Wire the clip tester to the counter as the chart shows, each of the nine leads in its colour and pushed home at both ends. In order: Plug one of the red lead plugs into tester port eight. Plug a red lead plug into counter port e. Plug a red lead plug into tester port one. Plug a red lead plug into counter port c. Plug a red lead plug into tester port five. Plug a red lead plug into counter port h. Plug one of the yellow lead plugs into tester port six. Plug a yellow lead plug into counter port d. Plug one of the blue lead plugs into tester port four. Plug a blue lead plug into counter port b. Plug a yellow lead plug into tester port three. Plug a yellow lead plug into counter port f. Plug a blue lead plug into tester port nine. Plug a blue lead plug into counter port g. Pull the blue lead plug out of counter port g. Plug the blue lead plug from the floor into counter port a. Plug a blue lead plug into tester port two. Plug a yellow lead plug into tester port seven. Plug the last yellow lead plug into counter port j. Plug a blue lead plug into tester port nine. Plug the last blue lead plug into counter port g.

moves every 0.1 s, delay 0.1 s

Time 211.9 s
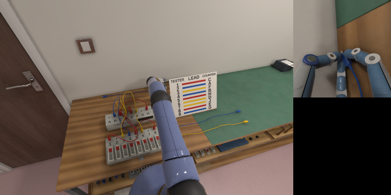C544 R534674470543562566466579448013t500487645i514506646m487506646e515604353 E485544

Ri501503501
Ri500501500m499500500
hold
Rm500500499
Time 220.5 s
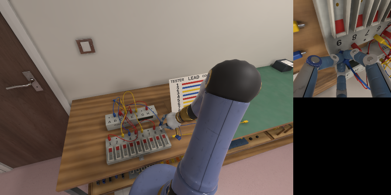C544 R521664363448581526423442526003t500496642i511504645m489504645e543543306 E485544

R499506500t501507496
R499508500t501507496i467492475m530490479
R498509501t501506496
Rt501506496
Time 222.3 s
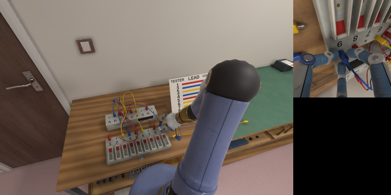C544 R521665363448581526423442526024t500482645i518510646m482510646e543544306 E485544

R504493498
hold
hold
R506486497
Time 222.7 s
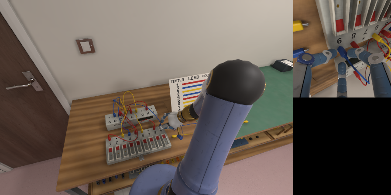C544 R523662362448581526423442526025t500479646i518510647m482510646e542542304 E485544

R513471494
R514461494
R512456495
R508452497
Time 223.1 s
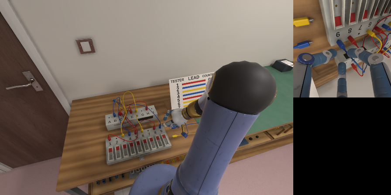C544 R527651360448581526423442526025t500479646i518510647m482510646e539538294 E485544

R505449498
R502453499
R501461500
R500477501
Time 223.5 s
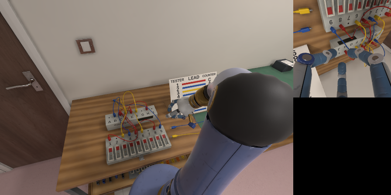C544 R529629359448581526422442526025t500479646i518510647m482510646e533535280 E485544

R500492501
hold
hold
B500499500
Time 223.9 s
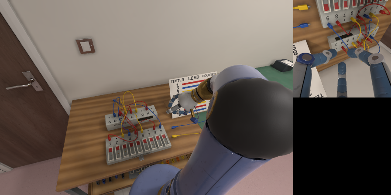C544 R530623359448581525423442526025t500480646i518510647m482510646e531535278 E485544

B500493500
B500483500
B500472500
B501463500
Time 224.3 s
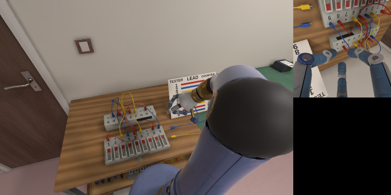C544 R530623359448581525422442526025t500480646i518510647m482510646e532535278 E485544

B501456501
B501453501
B500454500
B500458500
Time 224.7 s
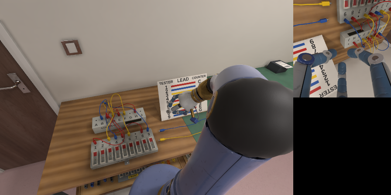C544 R529624359447581525423442526025t500480646i518510647m482510646e531535278 E485544

B501465500
B501475500
B500486500
hold
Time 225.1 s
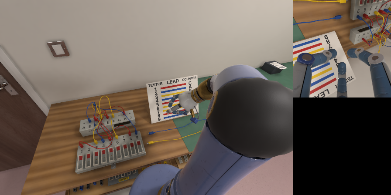C544 R529624359447581525423442526025t500480646i518510647m482510646e531535278 E485544

hold
hold
hold
hold
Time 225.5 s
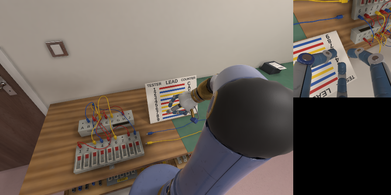C544 R530624359447581525423442526025t500480646i518510647m482510646e531535278 E485544

R497499501
R485498505
R470496511499501500500
R459494514496506499500
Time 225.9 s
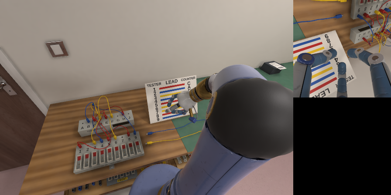C544 R527623360447581525423442525025t500480646i518510647m482510646e531535278 E485544

R454492516493513497500
R454492516491518497500
R456492515490521497500
R458493514490523498500
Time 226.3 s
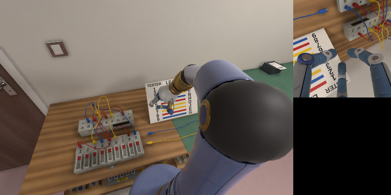C544 R508620367455586524427448544025t500480646i518510647m482510646e528534277 E485544

R459493514491524499500
R460494514493525499500
R460494514495526500500
R459494513496526501500
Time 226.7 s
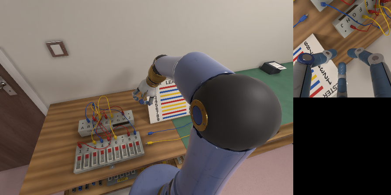C544 R490618373467591525446460574025t500480646i518510647m482510646e526535281 E485544

R459494513497525502500
R458495514499525503500
R457496514501526504500
R456496514502525505500
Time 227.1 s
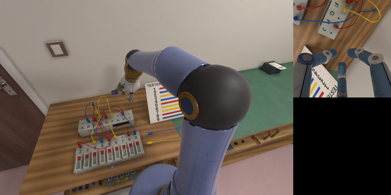C544 R472616379476592531479464591025t500480646i518510647m482510646e523536289 E485544

R455497515503524506500
R453498515504523507500
R452499515505523508500
R451500516506521509500
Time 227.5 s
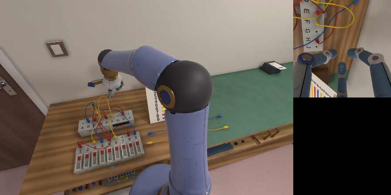C544 R452615385483589542516461591025t500480646i518510647m482510646e514540299 E485544

R450500517506520509500
R449503517506518510500
R449509517507517510500
R452519516507515510500
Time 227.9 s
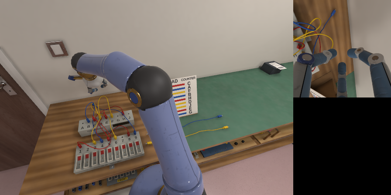C544 R430615393486584553547459578025t500480646i518510647m482510646e499548307 E485544

R456530515507513509500
R466541512507511509500
R475550509506510509500
R484556507505509508500
